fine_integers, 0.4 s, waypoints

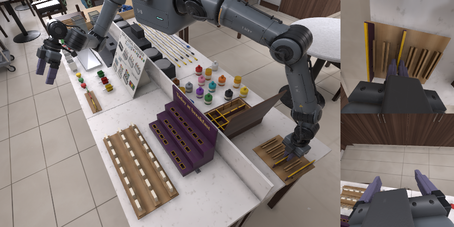R 571 -180 406, 65 0 -76, 0 -100 0, 94. L -21 742 40, 0 0 -100, -31 -95 0, 10. Base. Camera 690 740 922, -45 -51 -73, -69 72 -6
57069,-17983,40592,-29485,20,-10826,9400,-2078,74160,3976,-30998,4985,54,972,0,0,0

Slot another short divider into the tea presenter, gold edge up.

57072,-17983,40598,-29485,20,-10827,9400,-2071,74152,4228,-31003,4986,49,0,5,-2,-4
